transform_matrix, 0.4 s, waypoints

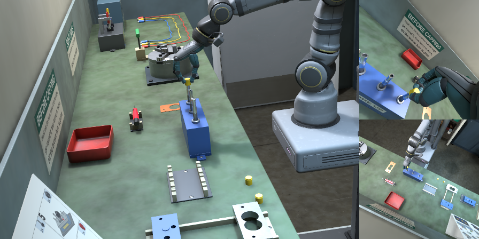R 450 38 170, 3 1 -100, 99 -13 3, 9, tips 14 27 104, 18 49 105, 4 48 105. Base. Camera 530 1400 685, -3 -90 -42, -99 8 -11
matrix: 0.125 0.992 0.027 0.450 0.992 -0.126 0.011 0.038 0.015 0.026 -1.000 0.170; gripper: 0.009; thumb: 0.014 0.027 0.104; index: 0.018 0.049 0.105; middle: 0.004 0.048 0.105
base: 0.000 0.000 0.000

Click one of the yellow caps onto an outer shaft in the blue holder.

matrix: 0.126 0.992 0.029 0.450 0.992 -0.126 0.006 0.038 0.010 0.028 -1.000 0.157; gripper: 0.000; thumb: 0.015 0.047 0.097; index: 0.017 0.038 0.100; middle: 0.004 0.040 0.102
